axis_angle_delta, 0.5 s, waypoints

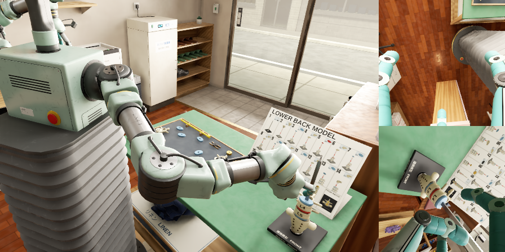R 84 -761 214, 56 -25 -79, 72 -33 61, 60, tips 0 28 102, 38 21 146, -37 22 147. L 343 294 454, 0 0 -100, 0 -100 0, 142, tips 0 82 147, 71 -41 147, -71 -41 147. Base. Camera -592 -663 778, 82 28 -49, 34 -94 3

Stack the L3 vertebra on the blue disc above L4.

right position: 18.8 11.5 2.9; rotation: 0.12 0.41 0.90 19.6; thumb: 0.0 0.0 -0.1; index: 0.0 0.0 0.1; middle: -0.1 0.1 0.1
left position: 0.1 -0.1 0.0; rotation: 0.06 1.00 -0.04 0.1
base: 0.0 0.0 0.0
